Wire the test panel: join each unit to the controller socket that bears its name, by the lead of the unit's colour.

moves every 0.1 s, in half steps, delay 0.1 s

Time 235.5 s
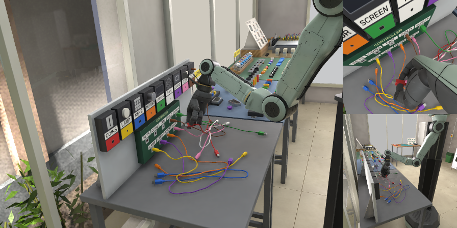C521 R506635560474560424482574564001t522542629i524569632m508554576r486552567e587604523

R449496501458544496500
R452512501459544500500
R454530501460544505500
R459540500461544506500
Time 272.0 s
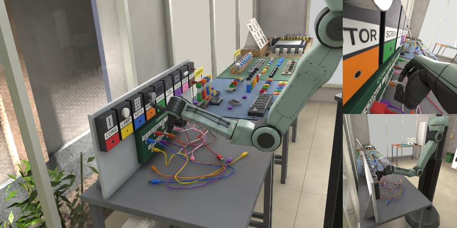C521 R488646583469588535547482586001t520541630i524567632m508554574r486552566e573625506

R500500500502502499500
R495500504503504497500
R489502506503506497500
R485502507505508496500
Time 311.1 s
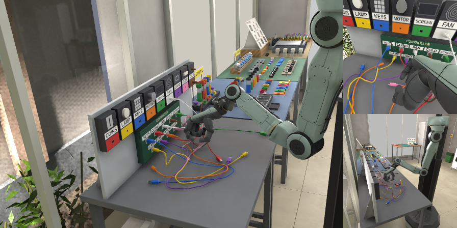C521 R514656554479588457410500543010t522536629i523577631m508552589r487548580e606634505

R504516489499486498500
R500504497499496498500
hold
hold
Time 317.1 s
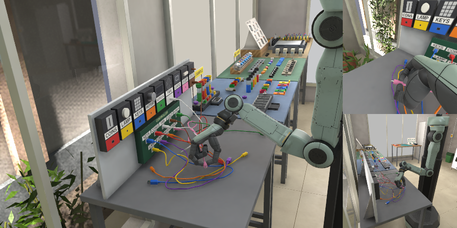C521 R517657512496589455400500509000t522542629i525567631m508555575r486551567e615636491

R500500497t502512494i502489494r500501498
Rt502511495r500501499
hold
R500500500m500500501r500499501
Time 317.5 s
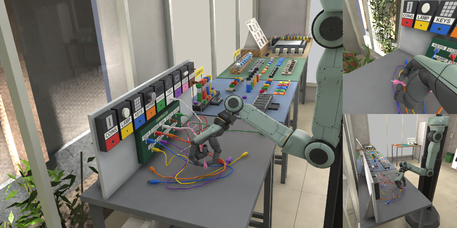C521 R517657512496589455400500509000t522541629i525567631m508555575r486553566e616636491

hold
R500494500
R500482500e500484500
R500466500e500466500
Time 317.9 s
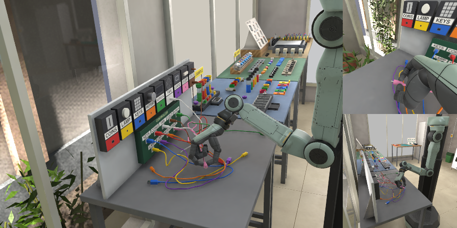C521 R517655512496589455400500509000t522541629i525567631m508555575r486552567e615635491

R500454500e498458501
R500450500e497460503
R500454500e498460501
R499460498e500460500
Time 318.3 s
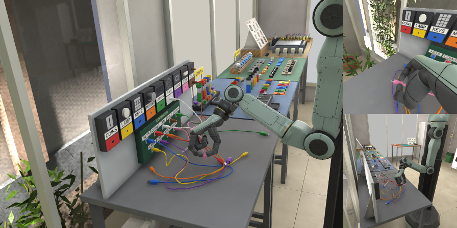C521 R517645512496589455400500509000t522541629i525567631m508555575r486552567e615628492

R500462497e502460499
R502462499e502460499
R500468500e503460497
R500482500e503468497
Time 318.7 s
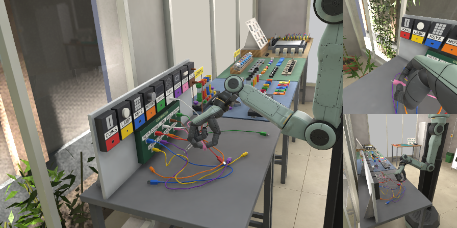C521 R517636512496589455400500509000t522541629i525567631m508555575r486552567e615617492

hold
hold
hold
hold
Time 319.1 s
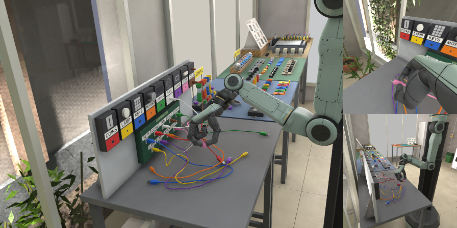C521 R517636512496589455400500509000t522541629i525567631m508555575r486552567e616615491

hold
R502494509500504500500
R507488521500508500500
R512478537500512500500
R516472551500516500500
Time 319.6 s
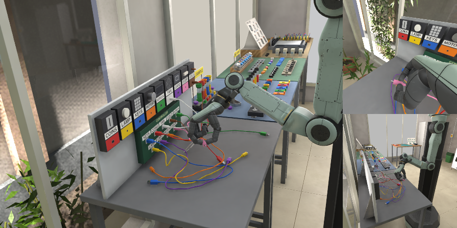C521 R518634514495589455401500512000t522541629i525567631m508555575r486552567e616615491

R521470566500522500500t501513494
R525470578500526500500t502515492i503487492
R527470586502530499500t502517491i503485491
R529472592502532499500t503519490i501483490
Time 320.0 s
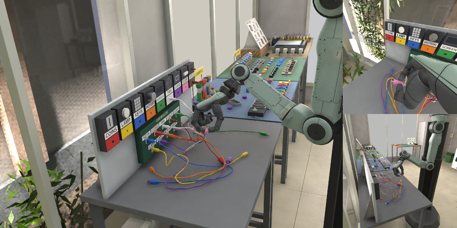C521 R523627531485589456405500531000t521541629i530566631m508555575r486552567e614615494

R532474595502534499500t504521488i499482488
R532476595502534499500t505523487i503480486
R530478597502536499500
R527482599500538500500i504479486
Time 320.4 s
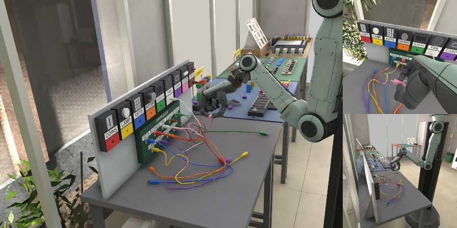C521 R529621552475589462416500554000t521542629i525567631m508555575r486552567e612614499

R526486601500538500500t504522487
R524490602502538499500
R521492602502538499500
R521490602502540499500
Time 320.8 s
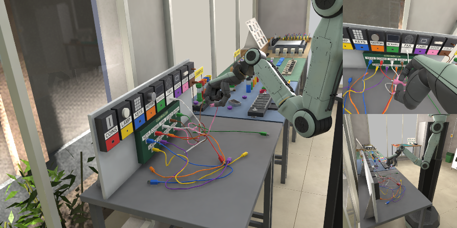C521 R535618575465589470435500576000t521542629i525567631m508555575r486552567e609613506

R519492601502542499500
R514494602502542499500
R503494601502546499500
R492496600502552499500
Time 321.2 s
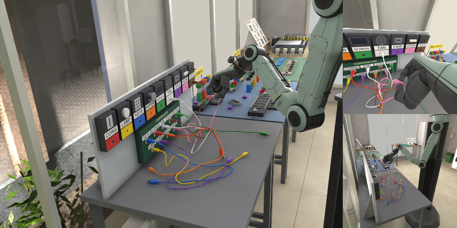C521 R538617595458589480458501591000t521542629i525567631m508555575r486552567e607612513

R482500601503556497500
R473502600503558497500
R469502598503558497500
R464504595502558496500
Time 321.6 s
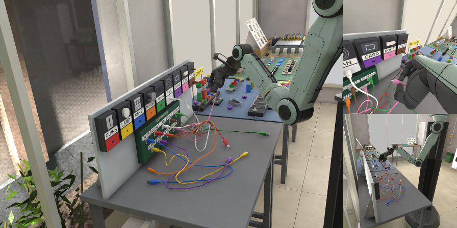C521 R534617621455589500503501600000t521542629i525567631m508555575r486552567e598607525

R458510584501554492500
R453512572500548490500
R450512556501538492500
R450510543501528494500
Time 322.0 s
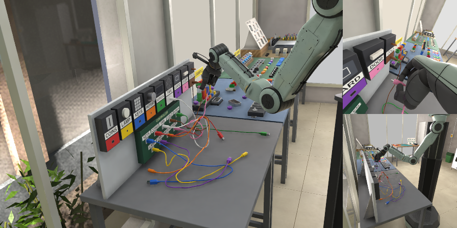C521 R525619640462591515540502592000t521542629i525567631m508555575r486552567e583598537

R460508527502516496500
R476504515
R488502505
R496498501500500500500
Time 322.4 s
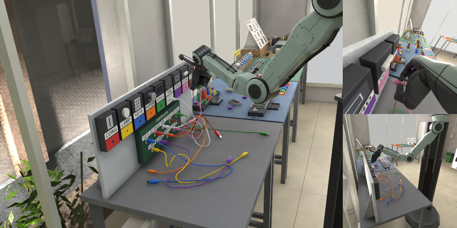C521 R518621645466592519549500587000t521542629i525567631m508555575r486552567e577593540

Rt504518490i504483489
R500500500t503514493i502487492m500500498r500501499
Rt502511495i502490494m500500499
hold
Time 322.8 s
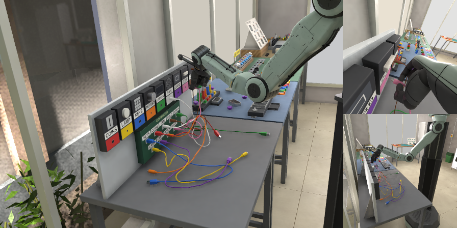C521 R518621645466592519549500587000t522542629i525567631m508555575r486552567e577593541

Rt502511495m500500501r500500501
hold
R495500504500498500500
R491500508499496498500
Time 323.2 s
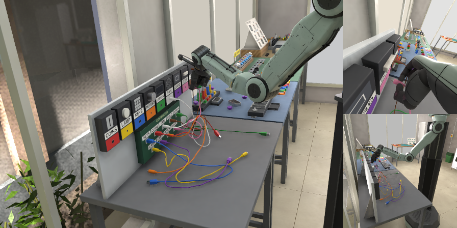C521 R517621645466592519549500587000t522542629i525567631m508555575r486552567e577592541

R486500509
R485500507502498499500
R488500505
R491498505
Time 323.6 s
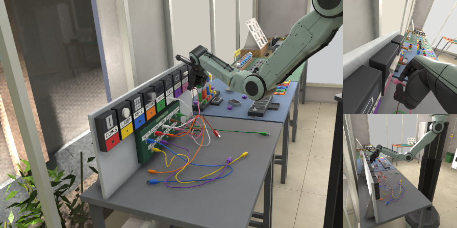C521 R514622647467593518547500588000t522542629i525567631m508555575r486552567e575590542

R493498504
Ri503488493
Rt502514493i503486492
Rt502516492i502484490
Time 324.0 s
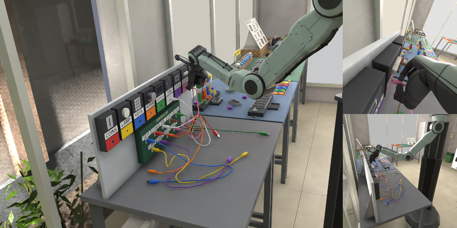C521 R514621648467593518547500588000t522542629i527567631m508555575r486552567e575590543

R496500501t503518490i502482488
Rt503520489i502481487
Rt504522488i504479486
hold
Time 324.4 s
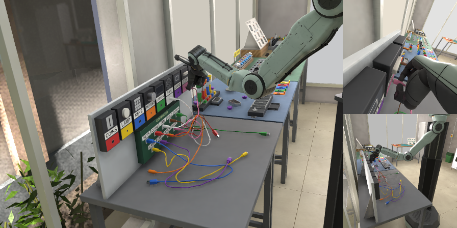C521 R514621647467592518547500588000t522542629i525567631m508555575r486552567e575590543

hold
R497498503t504524486i505477484
R494498502t505525485i506477483
R490496503500502500500
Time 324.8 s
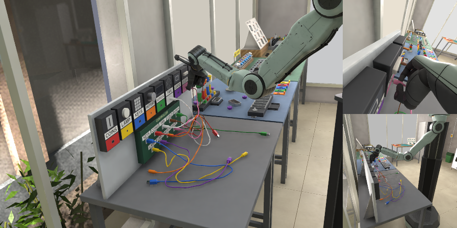C521 R513621647467593518547500588000t521542629i525567631m508555575r486552567e574589543

R485496504500504500500
R481496505500504500500
R478496505
R478498505
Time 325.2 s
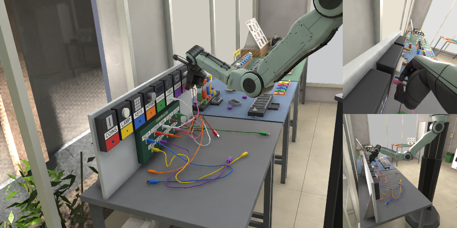C521 R512621648467593519549500587000t521542629i525567631m508555575r486552567e573588544

R480498504
R481498505501500502500
hold
R481500505
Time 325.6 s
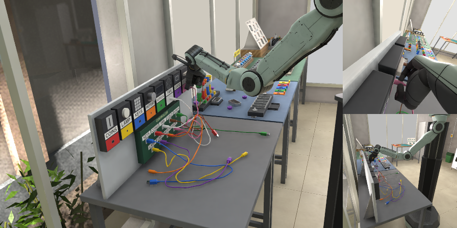C521 R512621648467592519550500587000t520542628i524567631m508555575r486552567e572587544

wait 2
R483500504t505521488i504480486
R486498501t505517491i504483489
R491500502t504513494i503486492
R498500501t504511495i502488493
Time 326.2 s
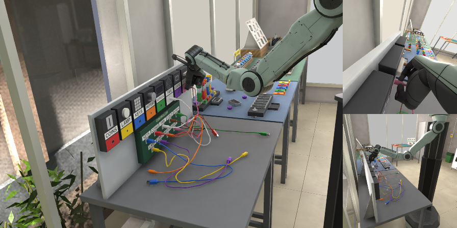C521 R511621648467592519550500587000t520542628i524567631m508555575r486552567e572588544

R503500500t504510495i502489494
R504500499t503509496i502490495
Rt502509496i502491495
Rt501506498i501494497
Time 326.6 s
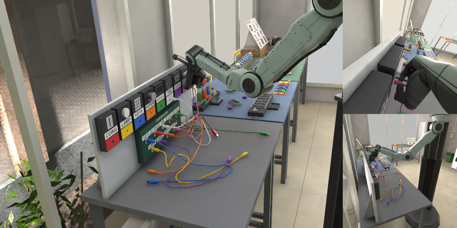C521 R512621648467592519550500587000t521542629i524567631m508555575r486552567e573588544

R502500499t501504498i501496498m500499501r500499501
R503500500m500499502r500499502
R502502499m500499503r500499502
Rt500503499i500498499m500500501r500500501
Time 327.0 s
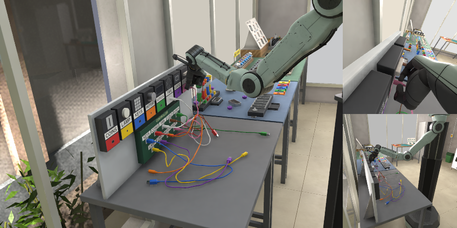C521 R512621648467592519550500587000t521541629i525567632m508553577r486551569e573588544

Rt500501500i499500500m500501498r500501498
Rt500499500i500501500r500501498
Ri500501500
Rt500499500i500501500
Rt500499500i500502500
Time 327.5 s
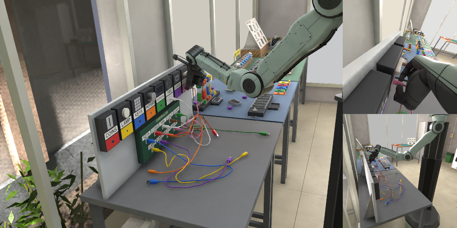C521 R512621648467592519550500587003t521539629i524569632m508554575r486552567e573588544

Rt500495499i499506499m500499502r500499501
Rt500492500i499509499m500499506r500498506
Rt500494500i499506500m500499507
Rt501499500i500503500m500500507r500499506
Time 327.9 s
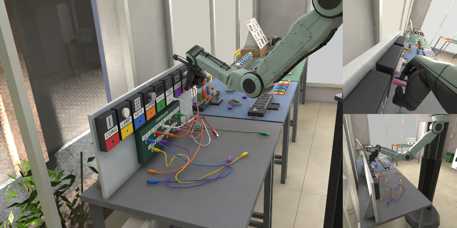C521 R512621648467592519550500587014t521532629i523577631m508553581r487550572e573588544

R500498500t501503500m500500507r500499506
Rm500499506r500499505
R503496497t500502500r500499504
R509494495
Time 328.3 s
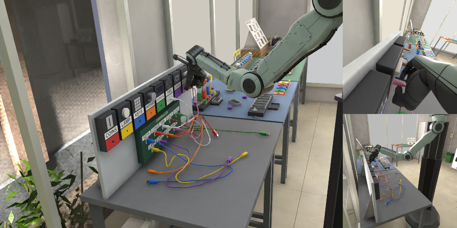C521 R512621648467592519550500587011t522535629i524577631m508552588r487549578e573588544

R518486490m500500501
R529478484
R536472468498496501500
R539470450500490503500
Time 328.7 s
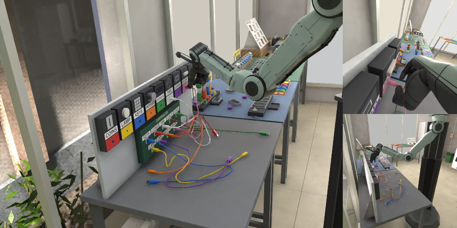C521 R518616644466592519549500587010t522535629i524577631m508552589r487549580e577593540

R537476431503484503500
R532484416501480504500
R526490406501480504500
R515494399502480506500
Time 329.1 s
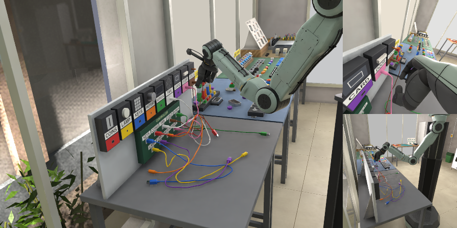C521 R525612629462591516538500592010t522535629i524578631m508552589r487549580e585601532

R499498395501484504500
R482502396500490503500
R469506396500494503500
R463508396498496501500
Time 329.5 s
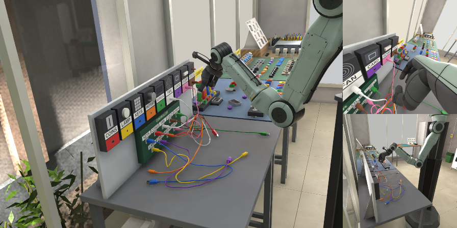C521 R523612603457589514529499596010t522535629i524578631m508552589r487549580e593609514

R460508395497496503500
R460508395
R462510397498498501500
R459514397500498503500
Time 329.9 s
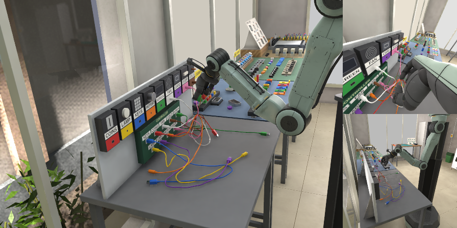C521 R514613580456589513528499596010t522535629i524578631m508552589r487549580e596612504

R454522400500500503500
R451530406500502500500
R448538408499504498500
R448542411497506500500
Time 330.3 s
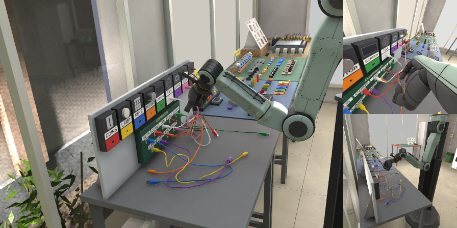C521 R504620559456588515530499595010t522535629i524578631m508552589r487549580e596613497

R446540412498506501500
R446540412498506501500
R449542413497506500500
R450542417499506498500
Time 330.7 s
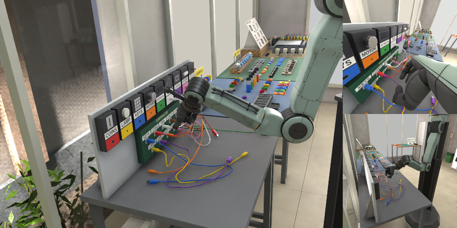C521 R492629539456588517535499594010t522535629i524578631m508552589r487549580e590611493

R452544429500506500500
R456550446498504501500
R462554464497504500500
R468558477497504500500
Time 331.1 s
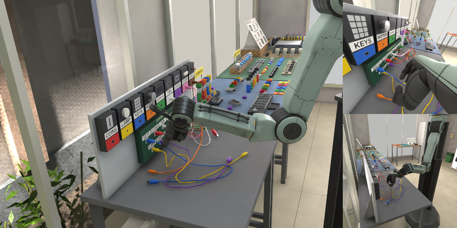C521 R483638528457588519539499592010t522535629i524578631m508552589r487549580e584610490

R470560486498504501500
R471558487
R475548489500502500500
R485534491
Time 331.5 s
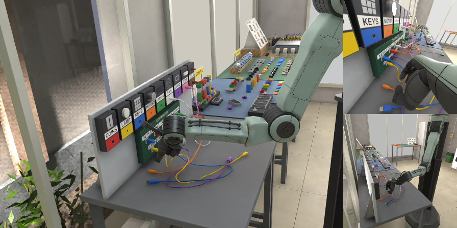C521 R476653524458588520542499591010t522535629i524578631m508552589r487549580e577607488

R491520495
hold
R500500500498500501500
hold
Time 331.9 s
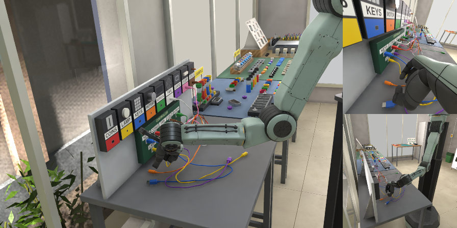C521 R475655523457588520542499591010t522535629i524578631m508552589r487549580e575606488

hold
R495506504
R491514508
R484524516500502500500
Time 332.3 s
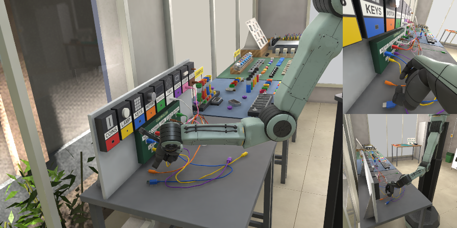C521 R474656524457588520542500591010t522535629i524578631m508552589r487549580e575606488

R477532522
R475536526
R476538528
R482536525
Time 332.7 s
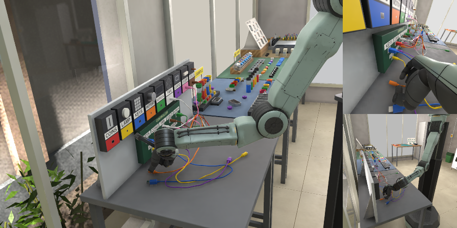C521 R468665530458588520543500590010t522535629i524578631m508552589r487549580e568602490

R487532521
R491528518
R496524514
R499520508
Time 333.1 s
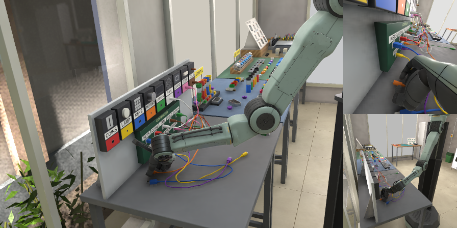C521 R466672534457588520543500590010t522535629i524578631m508552589r487549580e563600491

R501514504
R501510502
R500506500
R500504500
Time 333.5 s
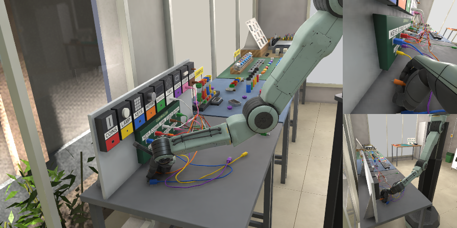C521 R466674534457588520543500590010t522536629i524577631m508552589r487549580e563599492

hold
hold
Rt500502500i500496500
Rt500504500i500495500
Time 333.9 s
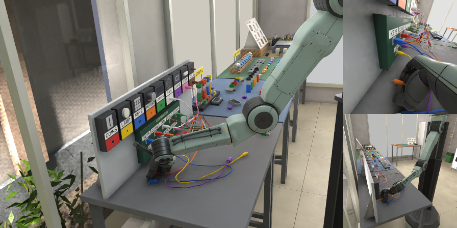C521 R466674534457588520543500590009t522536628i524576631m508552589r487549580e563599492

Ri500495500
Ri501495500
Ri501495500
Rt499502500i500495500
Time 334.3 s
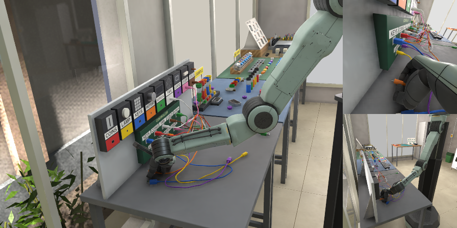C521 R466674534457588520543500590003t523539628i524571631m508552589r487549580e563599492

Rt500499500i500499499
Rt500508497i501492496m500500498r500500498
Rt501516493i503484491m500499496r500500496
Rt502521489i504480488
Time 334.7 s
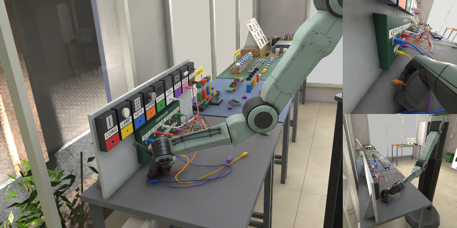C521 R466674534457588520543500590000t523541628i525568630m508552588r487549578e562599492

Rt502521489m500500496r500500497
Ri502481488m500500496r500500497
Rt503521489m500500496r500500497
Rm500500496r500501497
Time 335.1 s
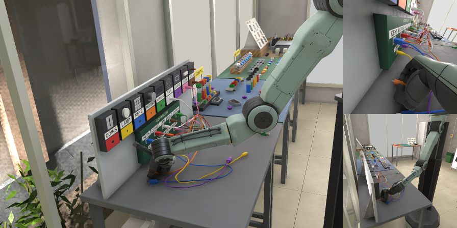C521 R466674534457588520543500590000t522541628i525566630m508552583r487549574e562599492

Rm500500496r500501497
R504500499
R506496498m500501497r500501497
R509484495
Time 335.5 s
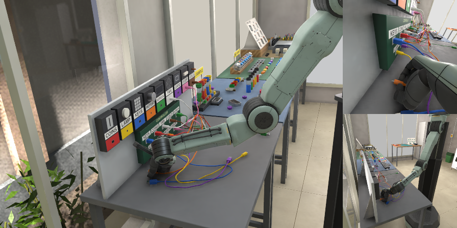C521 R466674534457588520543500590000t522541628i525566630m508552578r487550570e563600492

R512470493t502518491i503484491m500501498r500501497
R514458489t502514494i503487494m500501498
R511446485t502511495i502489495m500501498r500501498
R514432486t502514493i498488493m500501499
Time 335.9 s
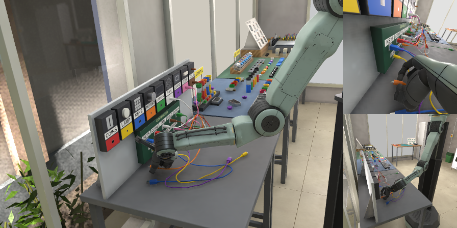C521 R469666532457588520543500590000t521541629i531565630m508553575r487551567e568602491

R520420486t504516491i497488492m500501500r500501500
R527414496t504518490i503483489
R529410507t503520489i504481487m500500501
R532410523t503522488i504480486
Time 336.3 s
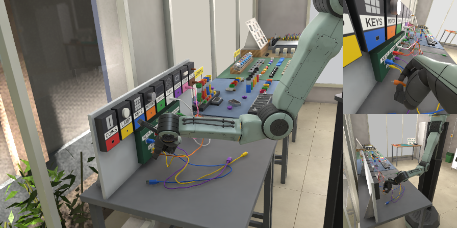C521 R475646531457588520543500590000t521541629i525566631m508554575r487552567e575606490

R530414540i504480486
R527424558500500497500
R521432573498502494500t503521488
R513442582496506493500
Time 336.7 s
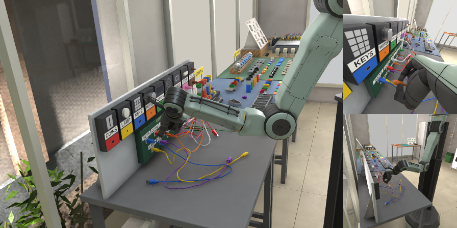C521 R481628543459589519543501590000t521541629i525566631m508554576r487552567e576606494

R504456587495508491500t502520489i504481487
R494470578497506490500t501517491i503482488
R486486558496504493500t501515492i503484490
R481496537499504496500t501516492i503484489
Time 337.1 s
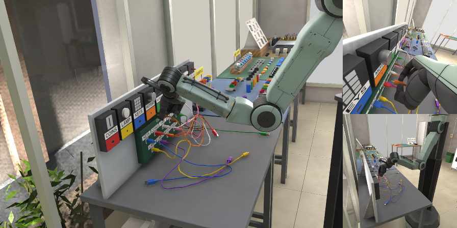C521 R481621559466592517547501588000t520541629i526566631m508554576r487552567e568602502

R483500517t502518491i503482488
R488502505t502517491
Rt501513494i503486491m500501499r500500499
Rt500509496i502489493
